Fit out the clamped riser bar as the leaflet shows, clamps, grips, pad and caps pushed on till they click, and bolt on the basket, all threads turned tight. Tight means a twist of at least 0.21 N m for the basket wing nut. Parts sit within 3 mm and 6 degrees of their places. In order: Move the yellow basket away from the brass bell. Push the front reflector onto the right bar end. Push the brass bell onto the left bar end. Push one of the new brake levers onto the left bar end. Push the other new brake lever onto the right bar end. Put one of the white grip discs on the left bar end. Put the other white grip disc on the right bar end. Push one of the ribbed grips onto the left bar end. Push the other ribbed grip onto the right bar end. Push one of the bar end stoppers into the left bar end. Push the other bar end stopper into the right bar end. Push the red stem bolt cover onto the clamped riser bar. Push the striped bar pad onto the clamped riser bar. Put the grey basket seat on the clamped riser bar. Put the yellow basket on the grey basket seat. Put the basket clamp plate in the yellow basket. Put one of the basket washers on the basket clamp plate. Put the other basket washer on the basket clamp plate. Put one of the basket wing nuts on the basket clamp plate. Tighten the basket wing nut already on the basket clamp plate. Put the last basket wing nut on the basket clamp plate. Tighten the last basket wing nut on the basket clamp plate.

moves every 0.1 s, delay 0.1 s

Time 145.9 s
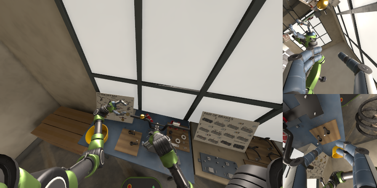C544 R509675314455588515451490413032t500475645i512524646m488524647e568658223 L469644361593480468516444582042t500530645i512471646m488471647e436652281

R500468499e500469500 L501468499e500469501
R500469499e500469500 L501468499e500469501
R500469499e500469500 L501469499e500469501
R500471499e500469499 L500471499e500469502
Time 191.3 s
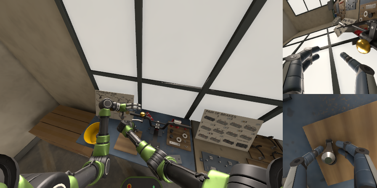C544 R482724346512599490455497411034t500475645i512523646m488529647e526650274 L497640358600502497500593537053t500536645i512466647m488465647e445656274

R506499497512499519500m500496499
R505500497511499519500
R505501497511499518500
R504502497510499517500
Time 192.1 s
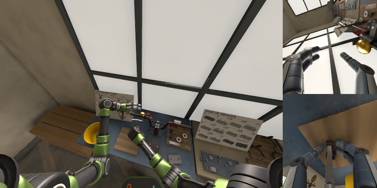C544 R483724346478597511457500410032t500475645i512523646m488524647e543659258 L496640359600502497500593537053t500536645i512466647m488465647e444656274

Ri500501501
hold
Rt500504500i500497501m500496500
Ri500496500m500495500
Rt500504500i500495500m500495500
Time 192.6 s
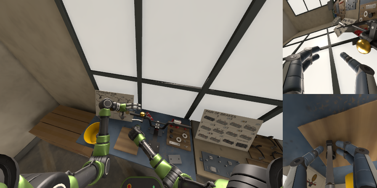C544 R484724346477597511457500410031t500476645i512523647m488524647e543659258 L496640359600502497500593537053t500536645i512466647m488465647e444656274

Rt500504500i500495500m500495500
Rt500504500i500495500m500495500
Rt500504500i500495500m500495500
Rt500504500i500495500m500495500
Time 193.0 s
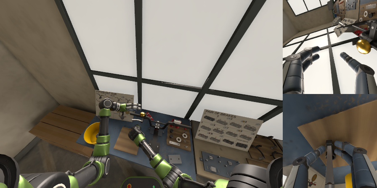C544 R484724346477597511457500410021t500481645i512520647m488518647e543659258 L496640359600502497500593537053t500536645i512466647m488465647e444656274

Rt500504500i500495500m500495500
Rt500502500i500495500m500495500
Rt500499500i500495500m500500499
Rt500501500i500499500m500498499
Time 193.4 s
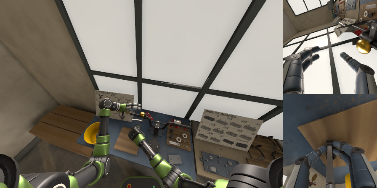C544 R484724346477597511457500410014t500484646i512515647m488514647e543659258 L496640359600502497500593537053t500536645i512466647m488465647e444656274

Rt500515494i500491496m500489495
Rt500527486i500481491m500479491
Rt500534478i500474486m500472485
Rt500532480
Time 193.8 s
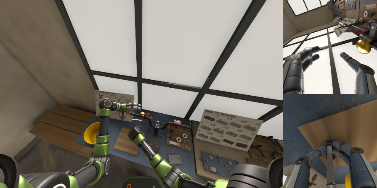C544 R484724346477597511457500410011t500486645i512514646m488513646e543659258 L496640359600502497500593537053t500536645i512466647m488465647e444656274

Ri500473486m500471485
Rt500528484i500475488m500473487
Rt500528483i500474487m500472486
Rt500530482i500473486m500471485
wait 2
R504488498 L501494491502500500500
R511477495501501501500 L501489483505500500500
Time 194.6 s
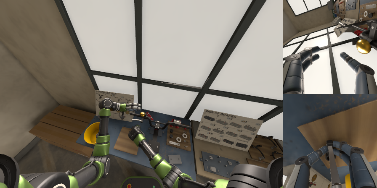C544 R484724346477597511457500410009t500487644i512514646m488513646e543659258 L496640359600502497500593537053t500536645i512466647m488465647e444656274

R528472488501505504500t500528484i500475487m500473486 L502484476507500500500
R546475479500509507500t500523488i500479490m500477489 L502483474508500500500
R560479475497516513500t500521490i500480491m500479490 L502487480
R566480475492522518500t500524488i500478490m500476489 L502492488504500500500
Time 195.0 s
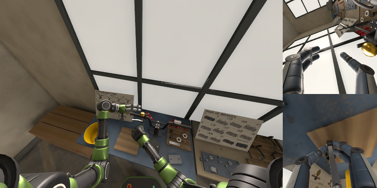C544 R492717342474596513452498412010t500487644i512514646m488513646e548660252 L497636352600502497499590543053t500536645i512466647m488465647e445657270

R563481479488527524500t500527485i500475488m500473487
R556483481484530527500t500530482i500473486m500471485
R549485483482531529500 L500500499
R544486483481531530500
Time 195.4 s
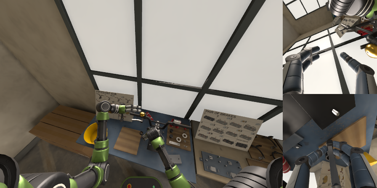C544 R510711336454588511433474430009t500487644i512514646m488513646e557661239 L497634351600502497499589545053t500536645i512466647m488465647e444658268

R541487484481531531500t500527485i500476488m500474487
R538487484481531531500t500523489i500479491m500478490
R537488484481530532500t500521489i500481491m500479490
R535488484482530532500
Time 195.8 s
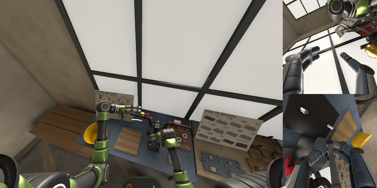C544 R522707332432572514429440462010t500487644i512514646m488513646e557660232 L497634351600502497500589545053t500536645i512466647m488465647e444658268

R534489484483529533500
R533489484484529534500
R532489483484528535500
R532489483485528536500
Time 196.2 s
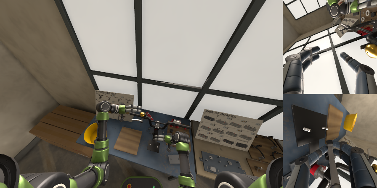C544 R532703327417548527449414495010t500487644i512514646m488513646e553660227 L497634351600502497500589545053t500536645i512466647m488465647e444658268

R531489483487527537500
R530488483489527537500
R529488483490527537500
R528488483492525536500
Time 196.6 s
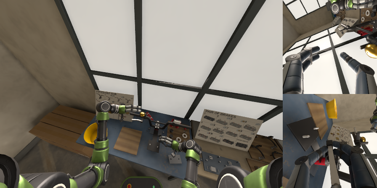C544 R541699323414520547487403518010t500487644i512514646m488513646e547659225 L497634351600502497500589545053t500536645i512466647m488465647e444658268

R520491487495518527500
hold
hold
hold
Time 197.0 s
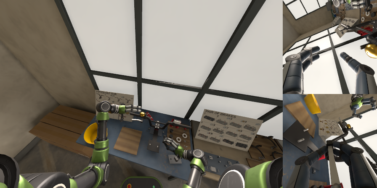C544 R547696320422501562518404523010t500487644i512514646m488513646e541658225 L497634351600502497500589545053t500536645i512466647m488465647e444658268

hold
hold
B499497497
B495486487
B488472473
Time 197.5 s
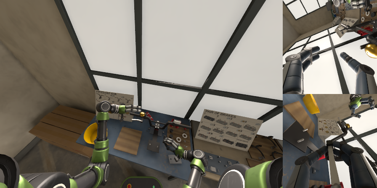C544 R548696320422500563519405523010t500487644i512514646m488513646e541658224 L497634351600502497500589545053t500536645i512466647m488465647e445658268

B482458460
R508500497 B477450451
B475445446
B476446446
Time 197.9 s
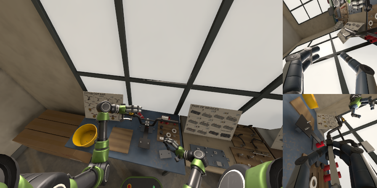C544 R549696319422500563519405523010t500487644i512514646m488513646e542658224 L498634350600502497500589545053t500536645i512466647m488465647e446658267

Rt500521490i500480490 L496499499500500500500 B479451452
B483461462
B489475475
hold
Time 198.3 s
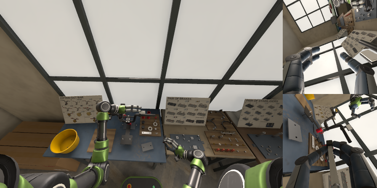C544 R546696320422500563519405523010t500487644i512514646m488513646e539658225 L496634351600503497499589545053t500536645i512466647m488465647e442658269

hold
hold
hold
hold
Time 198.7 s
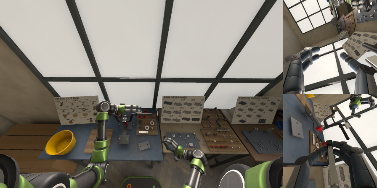C544 R547696320422500563518404523010t500486644i512514646m488513646e541658224 L496634351600502497500589545053t500536645i512466647m488465647e445658268

hold
hold
hold
hold
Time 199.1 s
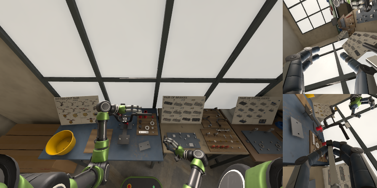C544 R547696320422500563519405523010t500486644i512514646m488513646e540658225 L497634351600502497499589545053t500536645i512466647m488465647e444658268

L499502500500500501500
L503515499500497506500
L508530498500494513500
L512548498501491521500
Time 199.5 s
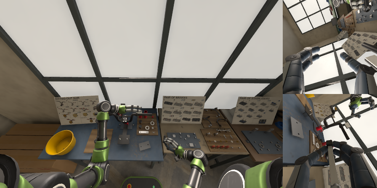C544 R548696320422500563519405523010t500486644i512514646m488513646e541658225 L497635351600504497498589545053t500536645i512466647m488465647e445658268

L514560498501490527500
L514568499502490531500
L514571498503491533500
L515572498504494534500
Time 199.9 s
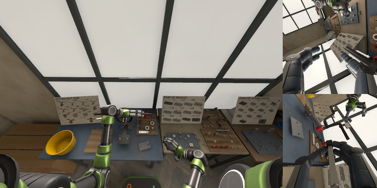C544 R548696320422500563519405523010t500486644i512514646m488513646e541658225 L501652351596527507473585544053t500536645i512466647m488465647e447659262

L516572498504497536500
L517572499504500537500
L517572500505502539500
L518572501506505541500
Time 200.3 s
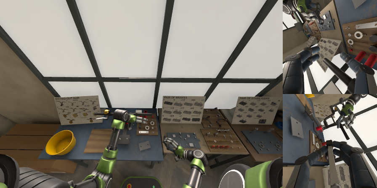C544 R548696320422500563519405523010t500486644i512514646m488513646e541658225 L505675351580559512442568545053t500536645i512466647m488465647e449660258

L518572501507508542500
L518567502507510543500
L517561504506512542500
L515551507504512539500
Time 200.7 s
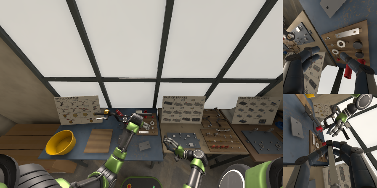C544 R548696320422500563519405523010t500486644i512514646m488513646e541658225 L510698352549586512423536553053t500536645i512466647m488465647e455659261

L512541510503512534500
L508526508501509524500
L504514505
hold
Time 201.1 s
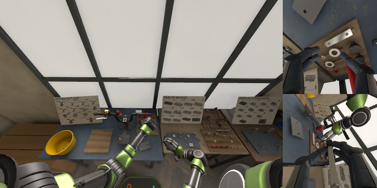C544 R548696320422500563519405523010t500486644i512514646m488513646e541658225 L513713354515598512423504563053t500536645i512466647m488465647e465655269

hold
hold
hold
L501505508501500500500
